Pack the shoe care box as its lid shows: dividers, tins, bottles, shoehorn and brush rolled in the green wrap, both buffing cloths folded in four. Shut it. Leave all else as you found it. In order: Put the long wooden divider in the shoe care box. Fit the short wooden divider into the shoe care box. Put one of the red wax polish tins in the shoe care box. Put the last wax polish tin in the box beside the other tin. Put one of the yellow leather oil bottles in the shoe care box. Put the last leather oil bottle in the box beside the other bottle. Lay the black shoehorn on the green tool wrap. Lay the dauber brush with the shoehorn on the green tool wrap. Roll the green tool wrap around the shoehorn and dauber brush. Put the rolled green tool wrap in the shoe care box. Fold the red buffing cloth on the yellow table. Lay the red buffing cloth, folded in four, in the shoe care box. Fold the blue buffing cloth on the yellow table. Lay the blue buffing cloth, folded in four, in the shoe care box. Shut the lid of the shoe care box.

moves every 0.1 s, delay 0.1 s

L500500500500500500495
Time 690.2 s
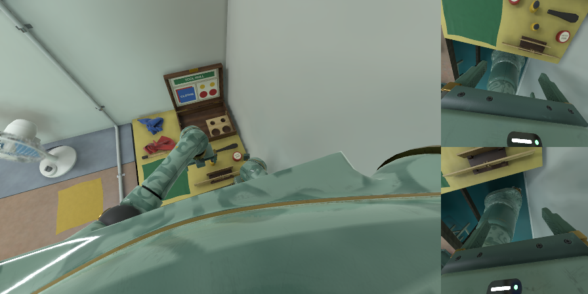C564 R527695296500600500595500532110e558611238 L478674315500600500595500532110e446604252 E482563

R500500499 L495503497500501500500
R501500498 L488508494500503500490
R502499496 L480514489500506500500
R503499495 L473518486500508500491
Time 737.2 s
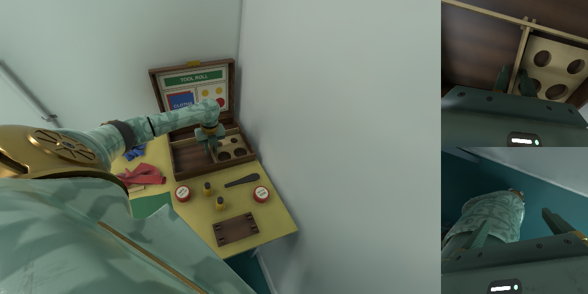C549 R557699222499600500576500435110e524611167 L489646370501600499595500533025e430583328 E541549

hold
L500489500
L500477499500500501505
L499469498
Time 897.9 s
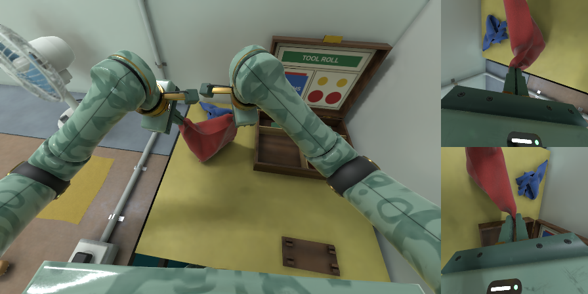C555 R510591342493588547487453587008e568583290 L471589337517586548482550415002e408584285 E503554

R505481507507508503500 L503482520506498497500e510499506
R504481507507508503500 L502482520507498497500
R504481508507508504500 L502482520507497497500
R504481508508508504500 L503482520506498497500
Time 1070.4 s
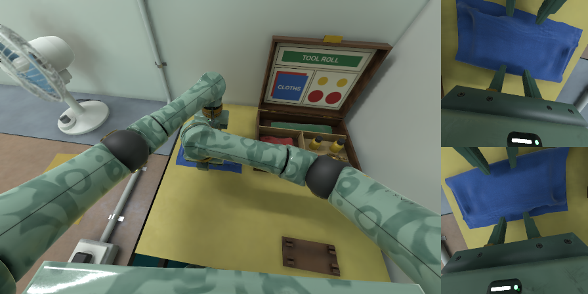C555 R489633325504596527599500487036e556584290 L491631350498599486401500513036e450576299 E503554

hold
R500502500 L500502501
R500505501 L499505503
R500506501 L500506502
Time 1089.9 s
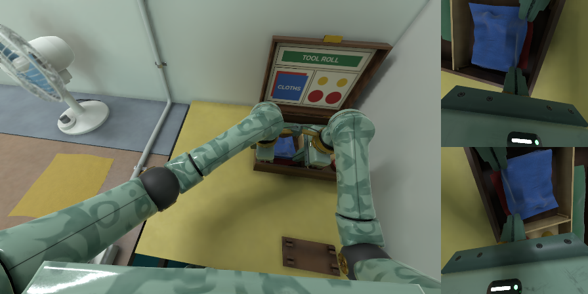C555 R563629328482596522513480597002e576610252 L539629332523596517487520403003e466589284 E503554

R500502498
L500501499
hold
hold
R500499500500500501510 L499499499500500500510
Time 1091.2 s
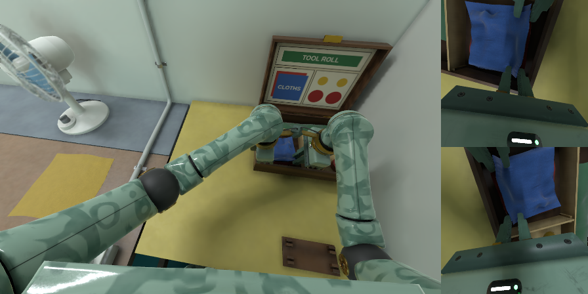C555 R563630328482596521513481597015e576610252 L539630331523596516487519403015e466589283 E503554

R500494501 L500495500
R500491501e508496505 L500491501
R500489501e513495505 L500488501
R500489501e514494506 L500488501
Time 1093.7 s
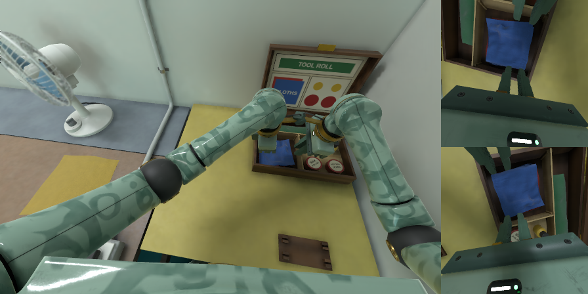C555 R563622332482596521513481597015e598599259 L539621335523596516487519403015e468585287 E503554

Re469516498
R500500499e465515499
Re463513501
Re468510501
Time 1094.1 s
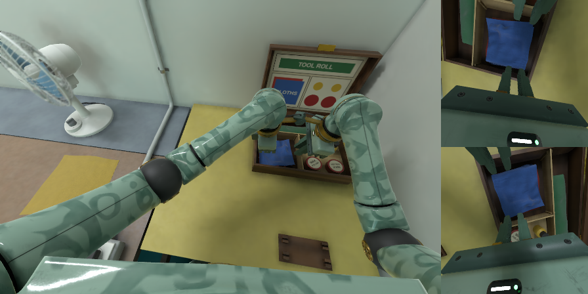C555 R563621332481596521513481597015e586604259 L539621335523596516487519403015e468585287 E503554

hold
hold
hold
L491494499500500500508
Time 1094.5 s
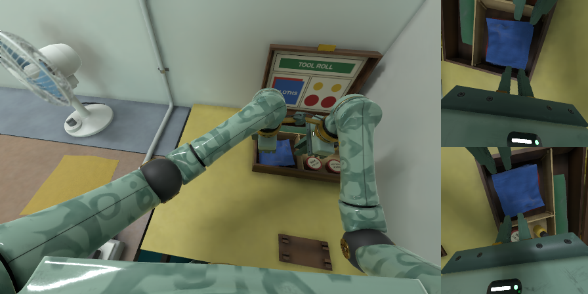C555 R563622332482596521513481597015e578607259 L539621335523596516487519403015e468585287 E503554

L482488499500500500521
L473485498501500500500
L466486497503499501513
R500500499 L461490495506498502500
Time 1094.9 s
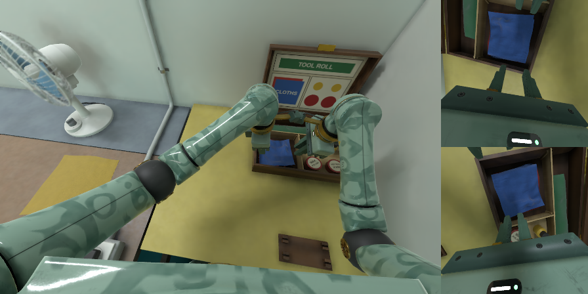C555 R563622332482596521513481597015e578607259 L533617335523596517487520403036e463588287 E503554

L459496493508498503514
L459498492508498504500
L459498493508497504514
L459498493509497504500
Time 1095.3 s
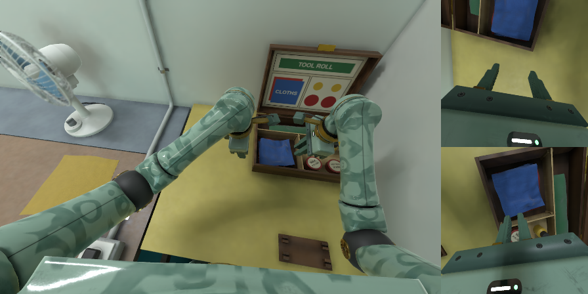C555 R563622332482596521513481597015e578607259 L516615332519594528489530405063e449595284 E503554

L458499492509498503514
L458499492509498503500
L458498493509497504513
L458498493509497504500
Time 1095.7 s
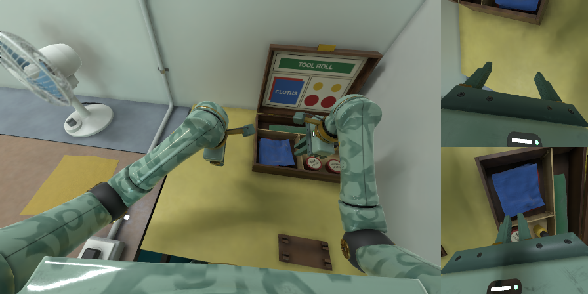C555 R563622332482596521513481597015e578607259 L498614329514590541491542410091e434600279 E503554

L459498493508498503506e465505482
L467499494507498503500e472503484
L477499495505498502500
L489500497
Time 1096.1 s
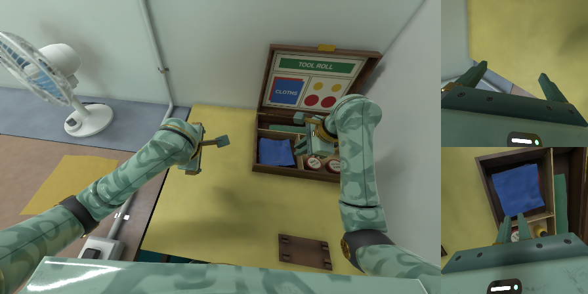C555 R563622332482596521513481597015e578607259 L482613326509585552492553415110e419601272 E503554

L496500499
hold
hold
R500499500
R501497504
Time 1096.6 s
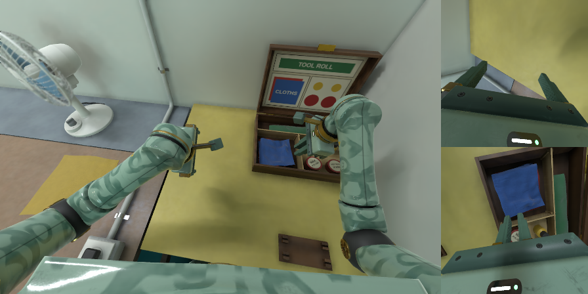C555 R563622332482596521513481597015e578607259 L479613326507584554492554416110e416601270 E503554

R505493513502501499500
R510485526504503498500e493492520
R514476539507504497500e490486530
R517467548508504496500e491479537
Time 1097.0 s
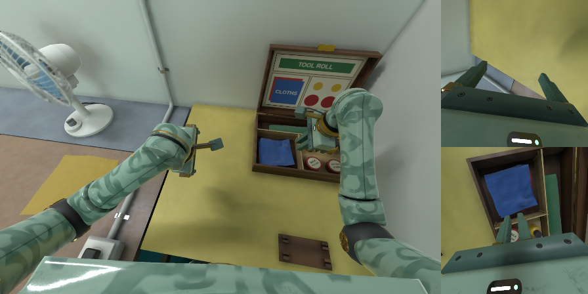C555 R565619338483596524515478596015e577605264 L479613326507584554492554416110e416601270 E503554

R520458554509505495500e491471543
R521450556510505494500e489464545
R519443555510504494500e488458545
R517438550510502493500e488453541
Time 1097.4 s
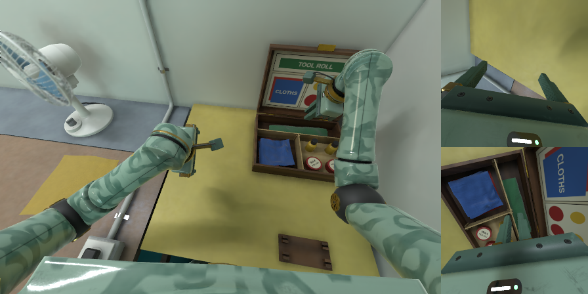C555 R573602360491593536519466592015e573593281 L479613326507584554492554416110e417601270 E503554

R514436544509501492500e489451536
R510438537508500492500e489452530
R507443529507500492500e490456523
R504451522506499493500e491463516
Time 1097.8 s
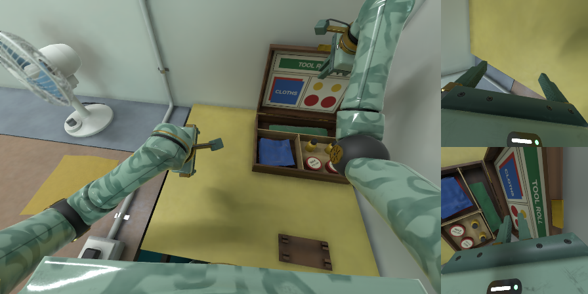C555 R578577379500589546517454587015e568572297 L479613326507584554492554416110e417601270 E503554

R502462514505499494500e493472511
R501476508e496483506
R501488503502500498500e498493502
hold
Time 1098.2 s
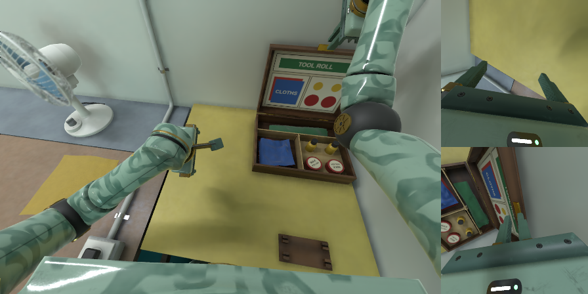C555 R579561386507585552512448584015e565559303 L479613326507584554492554416110e417601270 E503554

R500499500
hold
hold
R500500499 L500498500
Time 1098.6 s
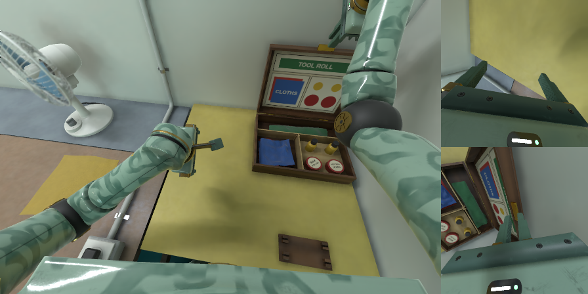C555 R579560387507585553511447584015e565559303 L479613326507584554492554416110e417601270 E503554

R500501499e501498498 L500495500e500495500
Re502495496 L500490499e500490499
Re503493494 L500486499e499485498
Re504492493 L500484499e499482498
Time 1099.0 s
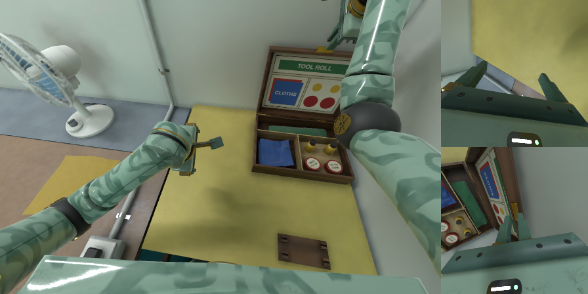C555 R579563388507585553511447584015e565561303 L479612326507584554492554416110e417602271 E503554

Re504490492 L500482500501500500500e499479498
Re504489492 L500481499e499478498
Re504489492 L500480499e499477499
Re503488492 L500481499e499477499
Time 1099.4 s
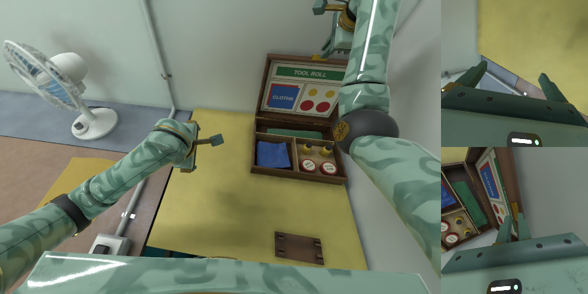C555 R580571390507585552511447584015e567564302 L479612329507584554492555417110e416601273 E503554

Re502489492 L500482500e499479499
R500499500e503489494 L499484500e499481499
Re503491495 L500487500e499484500
Re502493496 L500490500e499488501
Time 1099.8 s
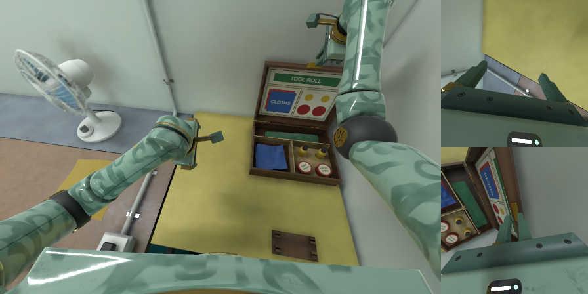C555 R580578393507585553511447584015e568567301 L479613332507584555492555417110e416600275 E503554

R500499499 L500494499499500500500e500493501
Le500497501
hold
hold
R500500500500500500504
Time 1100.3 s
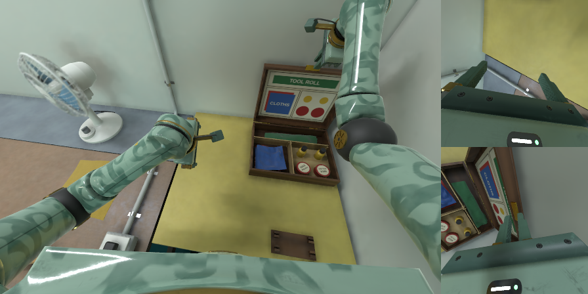C555 R580580393507585553511447584015e569568301 L479613332507584554492554416110e416599276 E503554

R500501501
R500503502
R500504503500500500506
R501504503
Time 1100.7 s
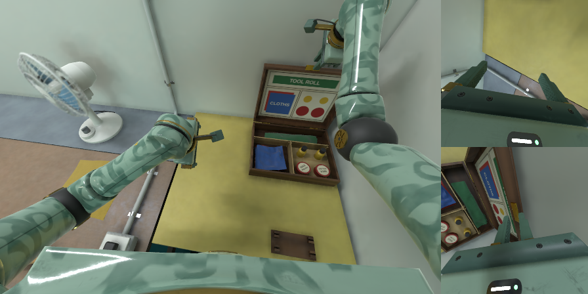C555 R580581394507585552511447584019e569567301 L479613332507584554492554416110e416598276 E503554

R501503503
R500504503
R500504503500500500503
R500504502
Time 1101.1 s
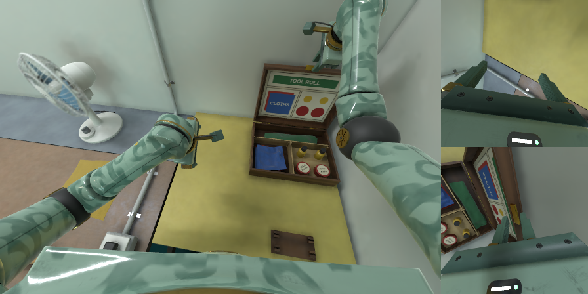C555 R580583395507585552511447584025e569567301 L479613332507584554492554416110e416599276 E503554

R501504502
R501505503
R501504503
R500504502
